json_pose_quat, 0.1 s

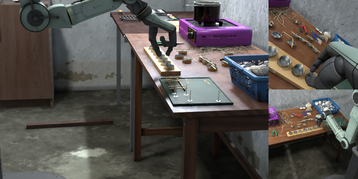R 579 35 79, 8 0 -100, 99 -7 8, 5, tips 19 39 148, 21 73 150, 8 53 90, -13 49 79. Camera 128 -1586 480, 19 93 -31, 98 -20 1
{"arm": {"position": [0.579, 0.035, 0.079], "rotation": [0.026, 0.731, 0.681, 0.028], "gripper": 0.005, "thumb": [0.019, 0.039, 0.148], "index": [0.021, 0.073, 0.150], "middle": [0.008, 0.053, 0.090], "ring": [-0.013, 0.049, 0.079]}}

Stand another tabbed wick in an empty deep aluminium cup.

{"arm": {"position": [0.572, -0.014, 0.079], "rotation": [0.026, 0.734, 0.678, 0.028]}}
